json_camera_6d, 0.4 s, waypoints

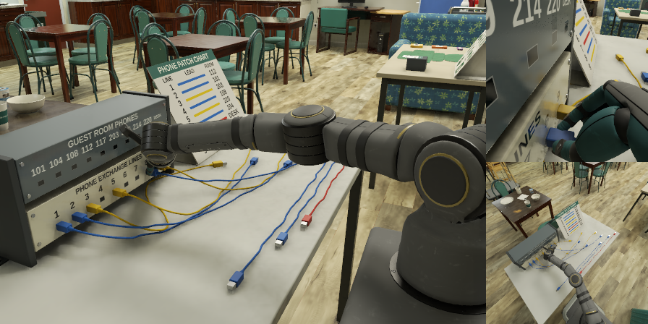R -223 18 1064, -55 56 62, 54 -34 77, 2, tips 8 30 103, 13 52 106, 6 38 53. Base. Camera 1312, 0 -92 -39
{"arm": {"position": [-0.223, 0.018, 1.064], "rotation": [-0.642, -0.758, 0.115, 0.536, -0.336, 0.775], "gripper": 0.002, "thumb": [0.008, 0.030, 0.103], "index": [0.013, 0.052, 0.106], "middle": [0.006, 0.038, 0.053]}, "base": [0.000, 0.000, 0.000]}

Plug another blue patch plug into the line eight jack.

{"arm": {"position": [-0.221, 0.013, 1.065], "rotation": [-0.643, -0.758, 0.109, 0.529, -0.337, 0.779], "gripper": 0.003, "thumb": [0.008, 0.029, 0.103], "index": [0.013, 0.053, 0.106], "middle": [0.006, 0.038, 0.053]}, "base": [0.000, 0.000, 0.000]}
